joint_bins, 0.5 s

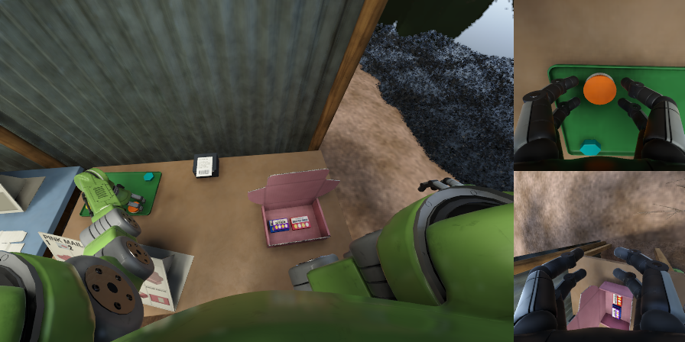R joints 82 -25 76 79 150 146 -123, 247 -576 326, 47 -17 -87, -88 0 -47, 43, tips 18 -30 146, 18 30 147, -18 30 147, -18 -29 147. L joints 39 32 12 36 151 96 15, 488 531 28, 0 0 -100, 12 99 0, 61, tips 18 39 146, 18 -38 146, -18 -38 146, -18 39 146. Torso joints 801. Base. Camera 101 -9 853, 52 -7 -85, -14 -99 0

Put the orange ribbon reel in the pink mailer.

128 128 128 128 128 128 128 88 128 128 128 128 128 128 128 128 128 128 128 128 128 132 123 124 131 121 131 108 128 123 128 128 133 128 128 133 128 128 123 128 128 128 128 128
